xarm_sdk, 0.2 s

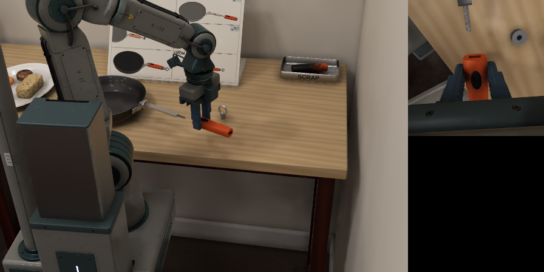R 254 -193 928, 1 -1 -100, 88 -48 1, 29. Base. Camera -997 -391 1723, 82 13 -55, 13 -99 -3
arm.set_servo_cartesian([254.1, -193.1, 928.3, 179.3, 0.3, 61.4])
arm.set_gripper_position(224)
base.move(0.0, 0.0, 0.0)

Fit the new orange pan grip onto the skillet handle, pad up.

arm.set_servo_cartesian([260.2, -176.1, 925.8, 179.8, 0.1, 62.6])
arm.set_gripper_position(0)
base.move(-0.1, 0.0, 0.0)
